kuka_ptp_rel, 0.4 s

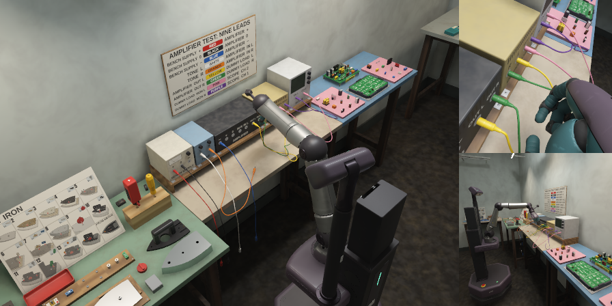R joints 12 25 0 65 -30 68 89, 628 -206 947, 31 7 -95, 1 -100 -7, 8, tips 18 31 107, 18 63 108, 6 43 74, -10 41 66, -21 40 59. Torso joints 416. Base. Camera -484 883 2113, 60 -47 -65, -65 -75 -6

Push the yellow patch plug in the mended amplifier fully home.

PTP_REL {A1 -6.45, A2 7.01, A3 -3.24, A4 -5.37, A5 -9.29, A6 0.65, A7 5.25}
GRIP(7.6)
